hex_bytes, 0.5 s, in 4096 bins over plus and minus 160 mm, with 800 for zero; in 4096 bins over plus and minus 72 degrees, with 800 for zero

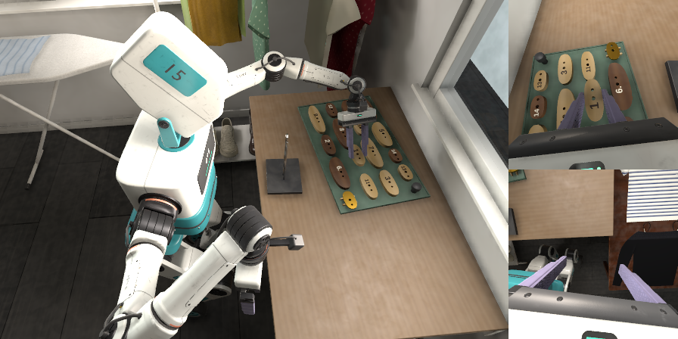R -18 774 257, 0 100 0, -11 0 -99, 128. L 377 1001 808, 12 82 -56, -98 0 -20, 42. Base. Camera 1866, -1 80 59, 100 2 0

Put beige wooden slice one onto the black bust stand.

800800800800800800000A1DC7B4EF7B9802864C60800800800
